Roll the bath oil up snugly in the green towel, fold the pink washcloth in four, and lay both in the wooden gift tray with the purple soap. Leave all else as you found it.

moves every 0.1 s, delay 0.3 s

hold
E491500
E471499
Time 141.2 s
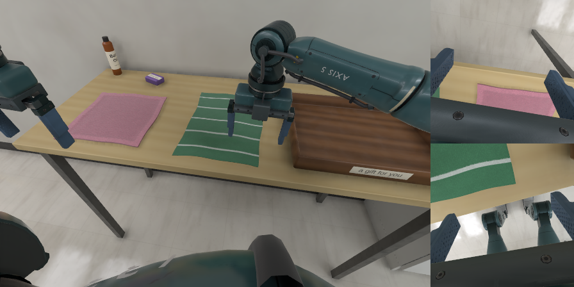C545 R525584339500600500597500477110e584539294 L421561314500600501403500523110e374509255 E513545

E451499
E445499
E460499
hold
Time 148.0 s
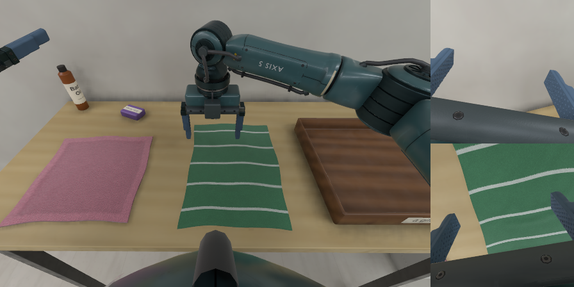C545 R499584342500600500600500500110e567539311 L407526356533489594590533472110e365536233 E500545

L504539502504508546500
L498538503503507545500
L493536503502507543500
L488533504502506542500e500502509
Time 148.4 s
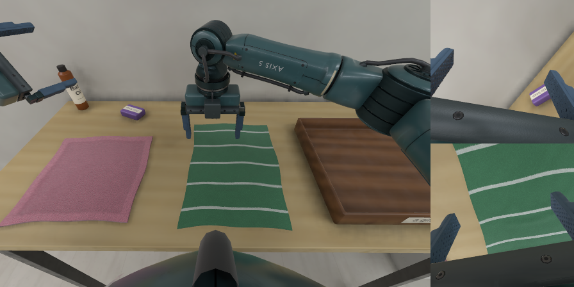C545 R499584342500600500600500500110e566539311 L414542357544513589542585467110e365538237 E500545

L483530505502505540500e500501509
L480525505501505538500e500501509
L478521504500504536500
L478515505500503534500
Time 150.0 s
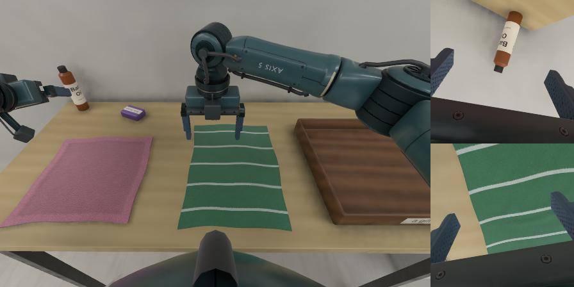C545 R499585342500600500600500500110e567540311 L387570364484552584404512475110e367543248 E500545

hold
hold
hold
hold
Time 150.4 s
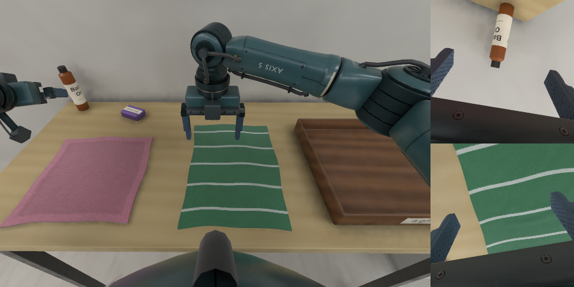C545 R499585342500600500600500500110e567540311 L384569364479550584403500475110e367542249 E500545

hold
hold
L500499500
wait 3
R521498496500511500460 L496509515500499500474
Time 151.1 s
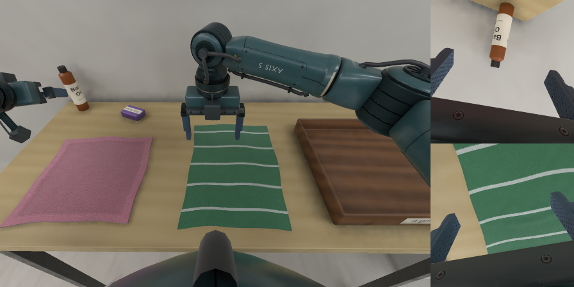C545 R499585342500600500600500500110e567540311 L384568364478550584403500475110e367542249 E500545

R543496492500522500460 L492517530
R554496490500527500460 L492521537500500501500
R553496489499527500460 L491520537
R552495489499527500460 L490521536
R552495490500527500460 L490521537
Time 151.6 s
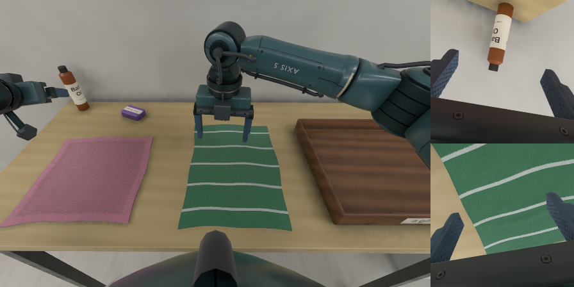C545 R508584340500600501599500484096e575540310 L383572370478550584403501474095e368544254 E500545

R552495490500527500500 L491520537
R551495489499527500500 L492519534
R551495490499527500500 L495512521
R552495490499526499500 L498504508
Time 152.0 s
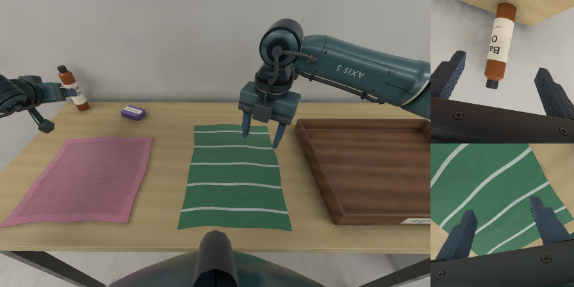C545 R530582336500600501585501447060e596540302 L378581386478550584403500474084e373549267 E500545

R552495489499526499500
R552495489500527500500
R552495490500527500500
R552495490500527500500
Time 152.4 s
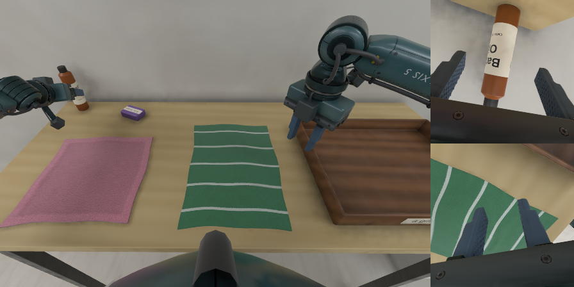C545 R549581332499600500561501421038e612540289 L376586395478550584403500474084e378551275 E500545

R551495490500526499500
R547496491499524499500
R530498494499516500500
R511499498
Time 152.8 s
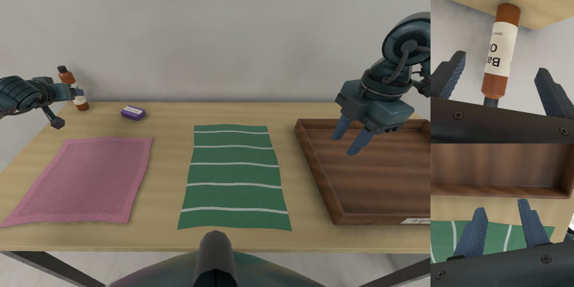C545 R574578327499600501520501402038e625540273 L376586395478550584403500474084e378551275 E500545

hold
hold
L496508513
L491516526
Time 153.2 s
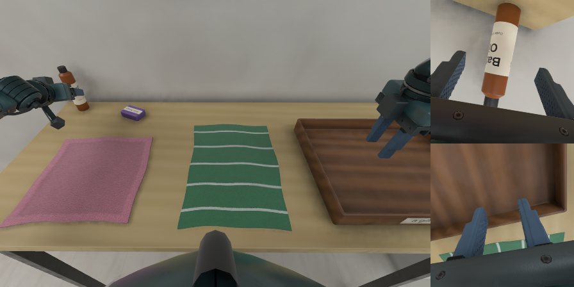C545 R588577324499600500496500400038e629539264 L376586395477550584403500474084e378551275 E500545

L491515531
L492508528
L493504526
L493503524
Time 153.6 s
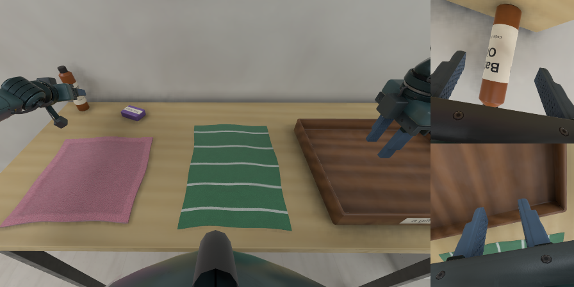C545 R588577324500600500497500400038e629539264 L374589401478550584403500474084e382553280 E500545

L496502515
L498500505
hold
hold
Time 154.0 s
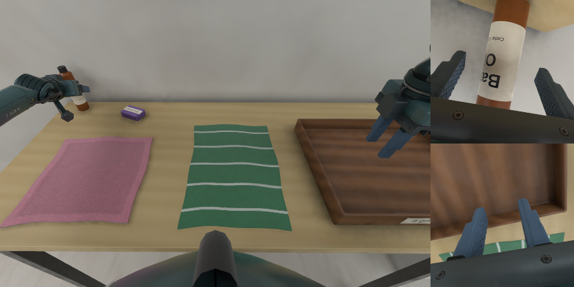C545 R588577324500600500497500400038e629539264 L371592412478550584403500474084e394554292 E500545

L500500500500500500492
hold
L500500500500500500492
hold
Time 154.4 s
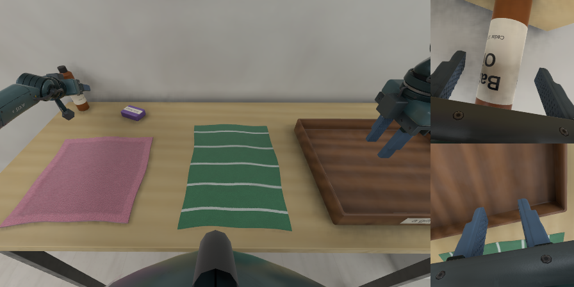C545 R588577324500600500497500400038e629539264 L370592413478550584403500474084e396554294 E500545

L500500500500500500492
hold
L500500500500500500492
hold
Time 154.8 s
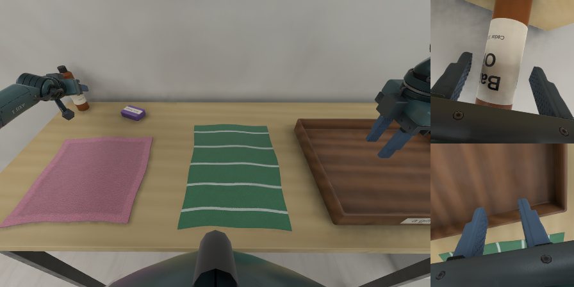C545 R588577324500600500497500400038e629539264 L370592413478550584403500474070e396554294 E500545

L500500500500500500492
hold
L500500500500500500492
hold
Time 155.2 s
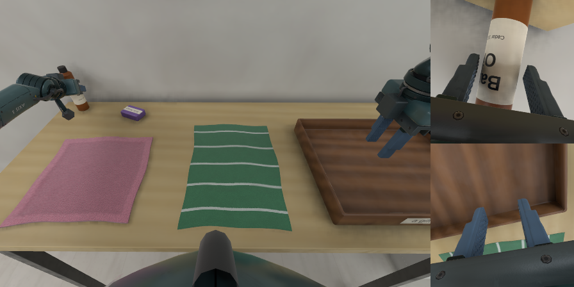C545 R588577324500600500497500400038e629539264 L370592413478550584403500474054e396554294 E500545

L500500500500500500492
hold
L500500500500500500492
hold
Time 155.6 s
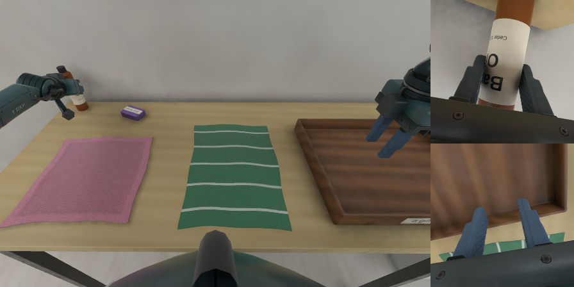C545 R588577324500600500497500400038e629539264 L371592413478550584403500474040e396554294 E500545

hold
L501483493
L504467486
L509462481499499499500
L517470480497497496500
L528482479494494493500
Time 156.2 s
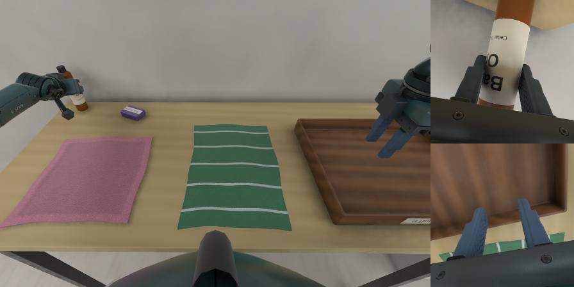C545 R588577324500600500497500400038e629539264 L371590412478550583403500474038e394553292 E500545

L538492477492492490500
L546500475490491488500
L549502474490490487500
L550503474490490487500
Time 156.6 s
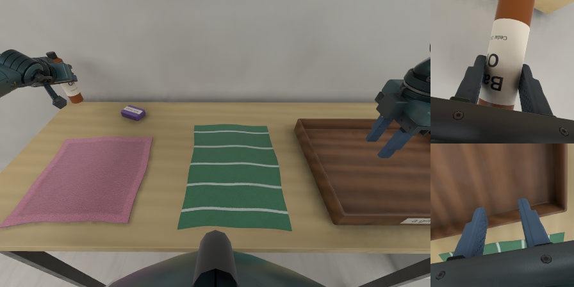C545 R588577324500600500497500400038e629539264 L378578404477555580405504470038e385547284 E500545

L551504474489490486500
L551504474489490486500
L551503474489489486500
L552503474489489486500e513495514
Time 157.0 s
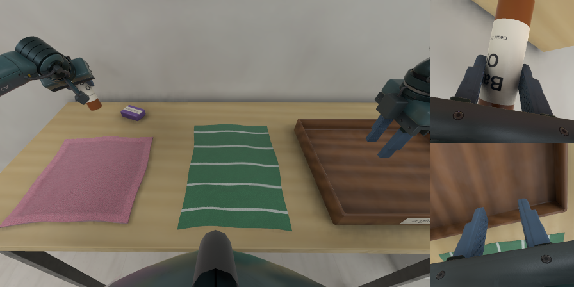C545 R588577324500600500497500400038e629539264 L395578394477568570411514457038e385545284 E500545

L552502474489490487500
L552502473489490487500
L552502473489490486500
L552503474489490486500
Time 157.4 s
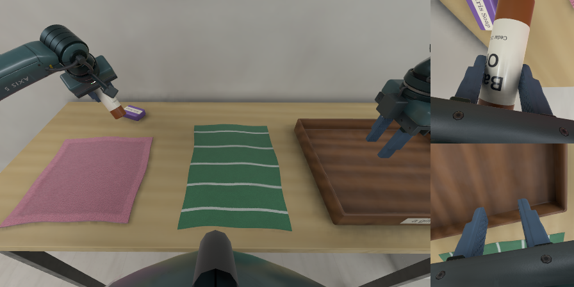C545 R588577324500600500497500400038e629539264 L419580382484583553424524439038e389544289 E500545

L552503474489490487500
L551502474489490487500
L551501474490490487500
L551501474490490486500
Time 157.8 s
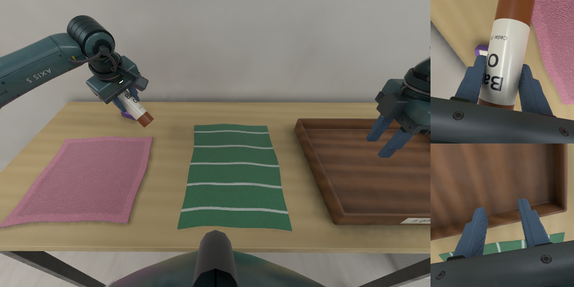C545 R588577324500600500497500400038e629539264 L441581371495593537439527425038e395544294 E500545

L551501474489489486500
L551501474489489487500
L551501474490490487500
L551500474490490487500
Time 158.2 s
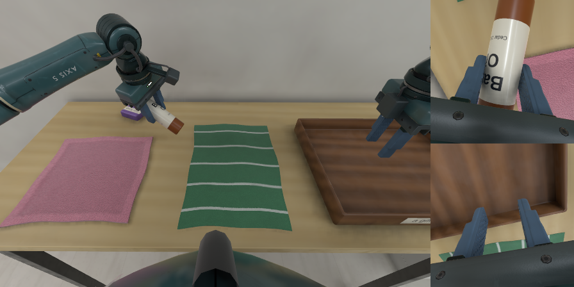C545 R588577324500600500497500400038e629539264 L463582360509597523457525413038e402547299 E500545

L551500475490490486500
L552500475490490486500
L552500475489490486500
L552500475489490487500
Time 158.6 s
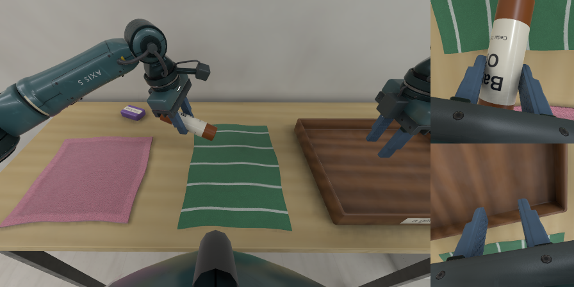C545 R587577324500600500497500400038e629539264 L482582350523596512473518406038e410551303 E500545

L548500477490491488500
L530499485494494492500
hold
hold
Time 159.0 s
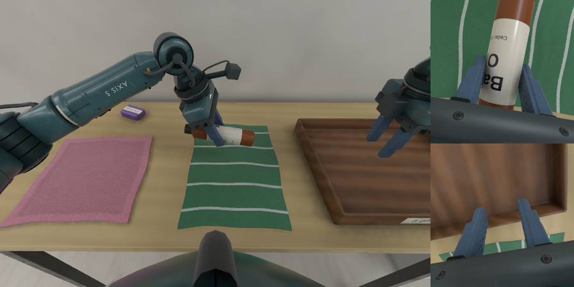C545 R588577324500600500497500400038e629539264 L507582338543590501492504400038e419557305 E500545

hold
hold
hold
hold
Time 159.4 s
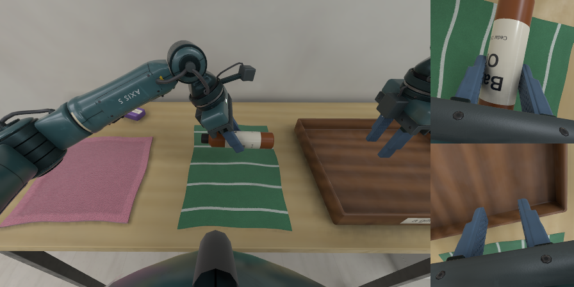C545 R588577324500600500497500400038e629539264 L515582334550587498497499400038e422559306 E500545

L499500500
hold
L500500500
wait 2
B495500500
B483500499
B468501498
B459502498
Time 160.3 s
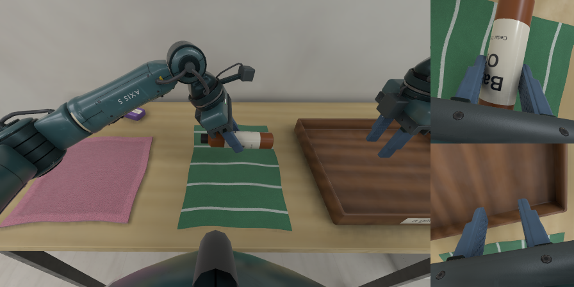C545 R588577324500600500497500400038e629539264 L514583334550587498497500400038e422559306 E500545

B462502499
B475501499
hold
hold
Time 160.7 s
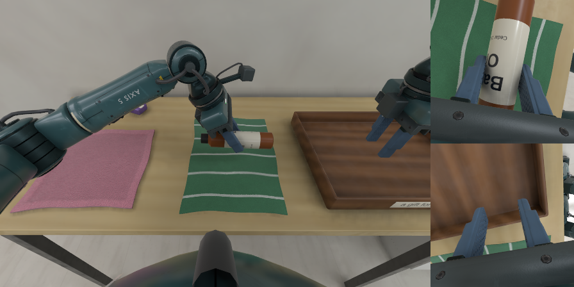C545 R588577325500600500497500400038e629539265 L514582334550587498497500400038e422559306 E500545

hold
hold
hold
hold
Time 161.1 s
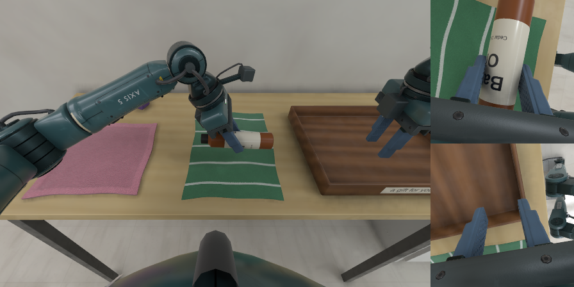C545 R587577324500600500497500400038e629539264 L514583334550587498497500400038e422559306 E500545

hold
L500515499
L500531498
L500539498
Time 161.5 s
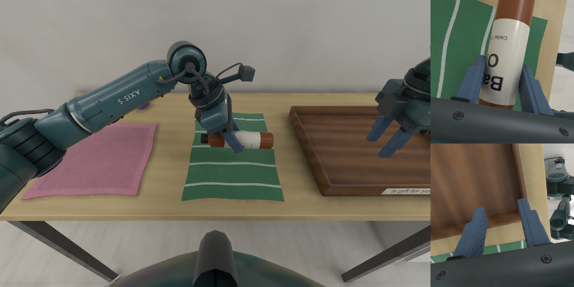C545 R588577324500600500497500400038e629539264 L514582334550587498497500400038e422559306 E500545

L499536499
L499531499
L500526499500500499500
L500521500
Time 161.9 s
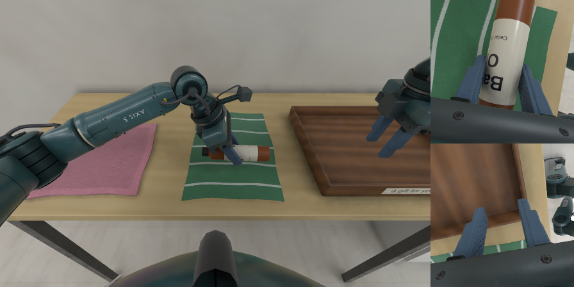C545 R588577324500600500497500400038e629539264 L515593334550587498497500400038e421564304 E500545

L500516499
L500509500
L500503500
hold
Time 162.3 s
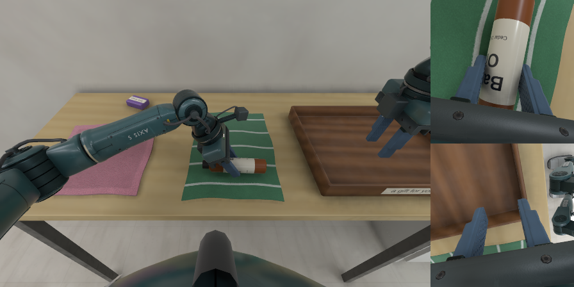C545 R588577324500600500497500400038e629539264 L514606334550586498497500400038e420570301 E500545

hold
hold
hold
L500498500
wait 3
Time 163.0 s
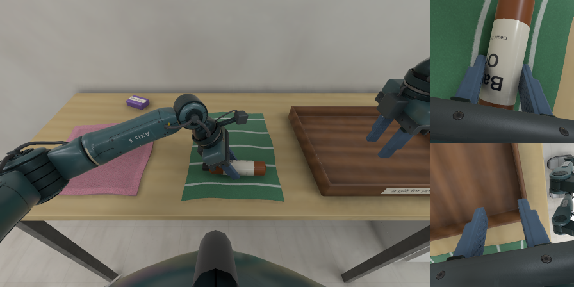C545 R588577324500600500497500400038e629539264 L514608334550587498497500400038e420571301 E500545

L501500500500500500524
L501499500
L500498500
L498497500
L492487500
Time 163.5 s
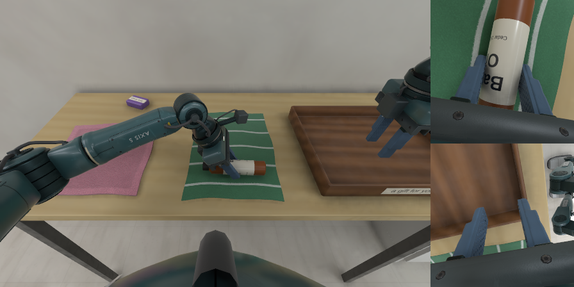C545 R588577324500600500497500400038e629539264 L514607334550586498497500400038e421571301 E500545

R499500500 L486477500500500501492
R495502499 L482474499500500502500
R488504497 L481476496500500504500
R476509494500500501500 L478483490501500509496
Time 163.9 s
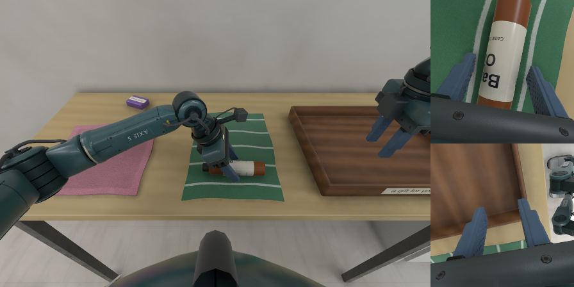C545 R588577324500600500497500400038e629539264 L513605334550586498497500400062e419570301 E500545

R465513492 L477489485501500513500
R458515490500500502500 L476493482500500515500
R455516489500500502500 L476494481500500516500
R455516489500500502500 L476494480500500517500
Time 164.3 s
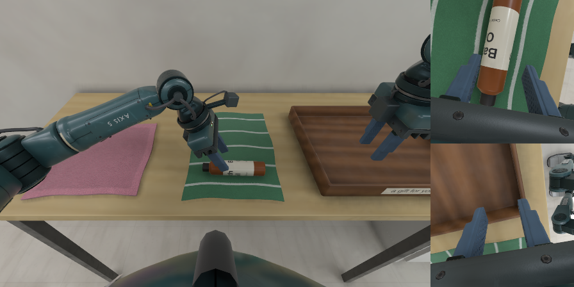C545 R584578324500600500497500400038e628540266 L506595332546589499498500400051e414564301 E500545

R455516490500500502500 L476495481500501517492
R455517491500500502500 L478497484500501514500
R455518493e479506528 L481501487500500511495
R455518497500500501500 L485509492500500507500
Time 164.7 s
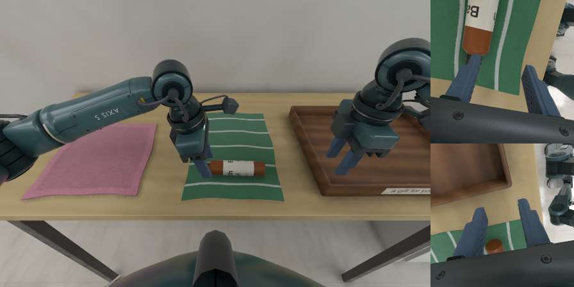C545 R564585319497600500497500400038e624543274 L495592323522597500498500400050e413557303 E500545

R458517500 L490514496
R474511500 L496511499
R491504500
hold
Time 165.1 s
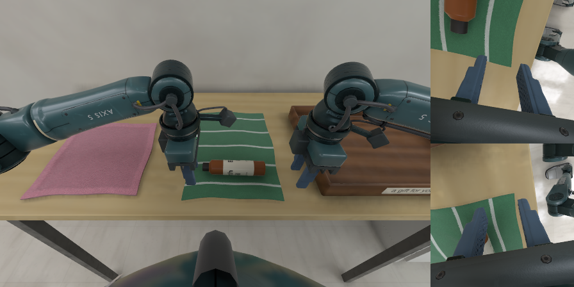C545 R544592316495600500497500400038e615546286 L487592318506600500497500400038e411554303 E500545

hold
hold
hold
R498518497500499500500 L497519498500499500500
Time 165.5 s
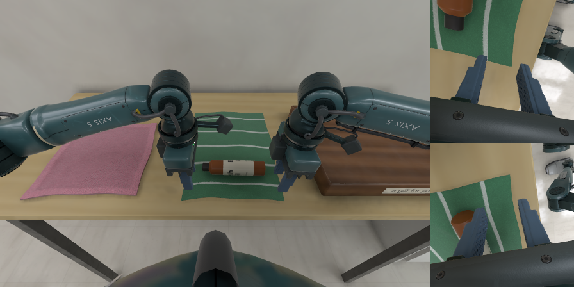C545 R537596316495600500497500400038e610548290 L486595318506600500497500400038e410555302 E500545

R497535495500498500500 L494536497500498500500
R498536495 L495537497
R499525498 L498525499
R500513500 L500513500
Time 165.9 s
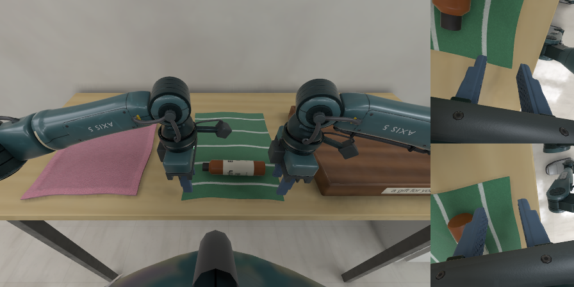C545 R537598316495600500497500400038e610549290 L485598318505600500497500400038e410557302 E500545

R500504500
hold
hold
R500502500 L500502500
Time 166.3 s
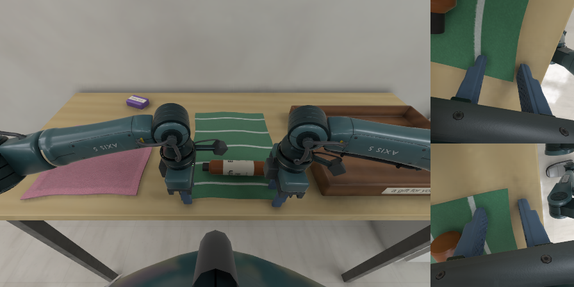C545 R537610315495600500499500400038e610554289 L484610317505600500499500400038e408562299 E500545

R500504500 L500504500
hold
hold
L500503500
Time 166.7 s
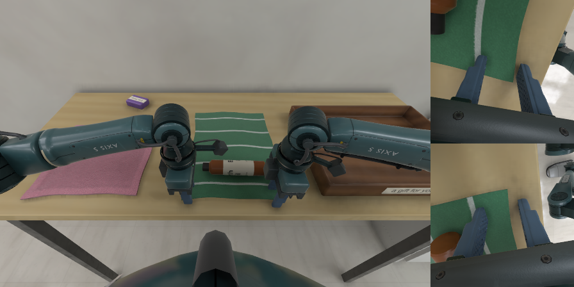C545 R537610315495600500499500400038e610554289 L484610317506600500499500400037e408562299 E500545

R500502500499500500462 L500502500499500500463
hold
hold
hold
hold
